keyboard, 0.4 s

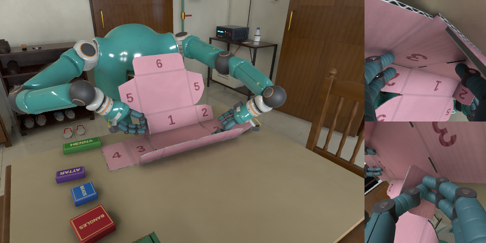R -142 408 744, 62 69 37, -77 63 11, 0, tips 0 -4 144, 12 4 146, -12 4 146. L 139 441 807, -66 66 36, -42 8 -91, 86, tips 0 53 145, 12 -51 147, -12 -51 147. Base. Camera 475, 0 46 89, 100 0 0

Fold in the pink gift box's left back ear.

R> d6 r2 w2 k3 q2 l1 thumb 0 1 -1 L> z4 index 0 -1 0
